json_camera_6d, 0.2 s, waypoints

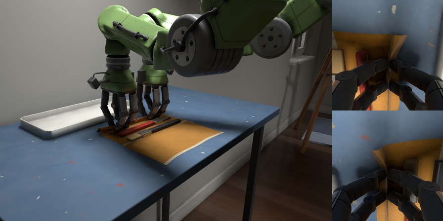R -43 8 860, -2 95 30, 76 21 -61, 0, tips 18 -8 148, 18 8 148, -18 6 149, -18 -9 148. L -124 35 766, -3 95 30, -76 -21 61, 0, tips 18 9 147, 18 -7 147, -18 -6 148, -18 9 148. Base. Camera 1148, 3 -95 -30
{"right": {"position": [-0.043, 0.008, 0.860], "rotation": [0.649, -0.214, 0.730, 0.761, 0.213, -0.613], "gripper": 0.000, "thumb": [0.018, -0.008, 0.148], "index": [0.018, 0.008, 0.148], "middle": [-0.018, 0.006, 0.149], "ring": [-0.018, -0.009, 0.148]}, "left": {"position": [-0.124, 0.035, 0.766], "rotation": [-0.647, 0.211, -0.733, -0.762, -0.211, 0.612], "gripper": 0.000, "thumb": [0.018, 0.009, 0.147], "index": [0.018, -0.007, 0.147], "middle": [-0.018, -0.006, 0.148], "ring": [-0.018, 0.009, 0.148]}, "base": [0.000, 0.000, 0.000]}

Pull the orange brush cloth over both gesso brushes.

{"right": {"position": [-0.032, 0.001, 0.848], "rotation": [0.642, -0.217, 0.735, 0.766, 0.214, -0.606], "gripper": 0.001, "thumb": [0.018, 0.009, 0.140], "index": [0.018, -0.016, 0.136], "middle": [-0.018, -0.017, 0.136], "ring": [-0.018, 0.014, 0.136]}, "left": {"position": [-0.114, 0.029, 0.754], "rotation": [-0.646, 0.214, -0.733, -0.763, -0.211, 0.611], "gripper": 0.001, "thumb": [0.018, -0.009, 0.139], "index": [0.018, 0.017, 0.134], "middle": [-0.018, 0.018, 0.133], "ring": [-0.018, -0.015, 0.134]}, "base": [0.000, 0.000, 0.000]}
